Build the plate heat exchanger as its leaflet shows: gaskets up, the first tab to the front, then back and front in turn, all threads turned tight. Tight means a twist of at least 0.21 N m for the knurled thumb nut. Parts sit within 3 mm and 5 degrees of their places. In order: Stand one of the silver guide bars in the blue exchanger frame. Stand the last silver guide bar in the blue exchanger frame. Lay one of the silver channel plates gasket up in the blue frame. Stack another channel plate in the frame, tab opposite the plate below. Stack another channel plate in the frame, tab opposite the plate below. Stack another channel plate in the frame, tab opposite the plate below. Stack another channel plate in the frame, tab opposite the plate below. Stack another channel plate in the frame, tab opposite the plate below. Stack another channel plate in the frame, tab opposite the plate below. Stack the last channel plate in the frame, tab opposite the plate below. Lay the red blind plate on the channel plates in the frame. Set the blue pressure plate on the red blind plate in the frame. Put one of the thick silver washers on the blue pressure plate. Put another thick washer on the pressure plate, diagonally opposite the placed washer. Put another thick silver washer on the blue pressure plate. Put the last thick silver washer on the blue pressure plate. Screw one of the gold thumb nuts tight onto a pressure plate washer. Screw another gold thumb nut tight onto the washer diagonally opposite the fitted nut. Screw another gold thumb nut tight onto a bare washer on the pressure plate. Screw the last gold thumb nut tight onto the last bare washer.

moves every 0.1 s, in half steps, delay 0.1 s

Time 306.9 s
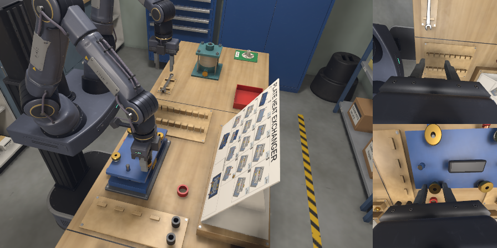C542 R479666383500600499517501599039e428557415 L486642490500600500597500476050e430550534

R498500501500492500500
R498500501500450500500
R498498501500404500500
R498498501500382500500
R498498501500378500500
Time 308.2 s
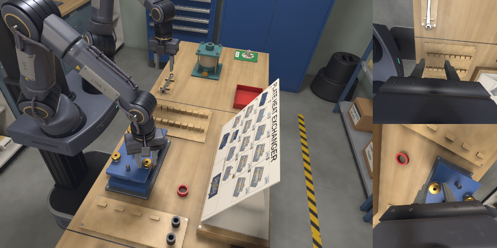C542 R479666383500600500408500461039e420557397 L486642490500600500597500476050e430550534

R498498501500380500500
R498498501501378502500
R498498501501380502500
R498500501500378500500
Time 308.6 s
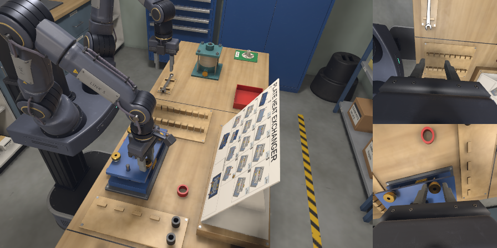C542 R479666383500600500472500404039e418558391 L486642490500600500597500476050e430550534

R498500501500378500500
R498498501500378500500
R498498501500380500500
R498498501500378500500
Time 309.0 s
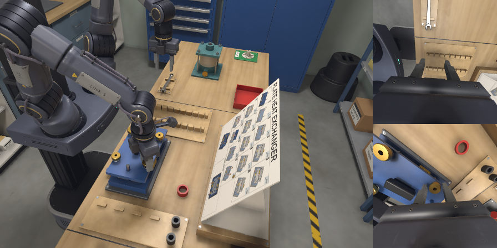C542 R479666383500600500566500425039e416560385 L486642490500600500597500476050e430550534

R499500502500376500500
R499500502500378500500
R498500501500378500500
R498498501500378500500
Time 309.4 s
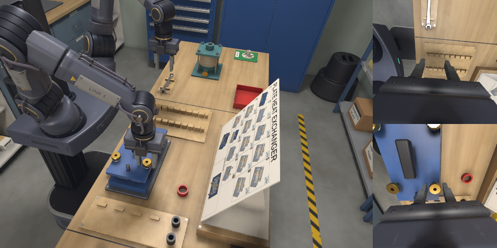C542 R479666383500600499600500507039e415562381 L486642490500600500597500476050e430550534

R498498501500380500500
R498498501500378500500
R498498501501378502500
R498498501501388502461
